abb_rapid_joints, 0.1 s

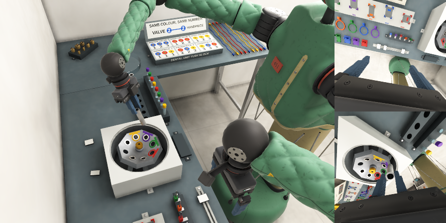R joints 101 39 -105 100 -60 77 -81, 745 -95 222, -28 26 -92, -70 -72 1, 24. L joints 109 71 -94 123 102 -98 52, 609 377 350, 0 0 -100, 0 -100 0, 110. Torso joints 688. Base. Camera 853 607 947, -23 -65 -73, -95 31 2
T_ROB_R: MoveAbsJ [101.2,39.1,-104.8,99.8,-60.4,76.7,-81.1], vmax, fine, tool0;
T_ROB_R: g_MoveTo 24.2;
T_ROB_L: MoveAbsJ [108.9,71.3,-93.8,122.9,102.4,-98.3,52.3], vmax, fine, tool0;
T_ROB_L: g_MoveTo 110.0;
Set_torso [687.9];
Set_base [0.0,0.0,0.0];

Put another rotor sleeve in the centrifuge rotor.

T_ROB_R: MoveAbsJ [99.0,34.2,-102.9,95.9,-57.3,75.5,-80.8], vmax, fine, tool0;
T_ROB_R: g_MoveTo 0.1;
